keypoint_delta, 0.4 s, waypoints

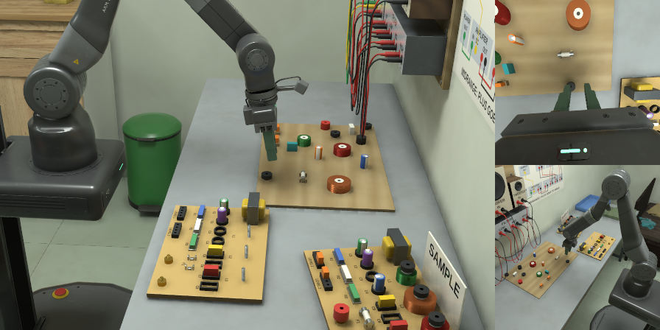R 60 647 1323, 18 98 -2, -4 -1 -100, 26. Base. Camera 735, 0 46 89, 100 -1 0

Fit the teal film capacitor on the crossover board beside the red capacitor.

R573511654459504502461504502 B500500500
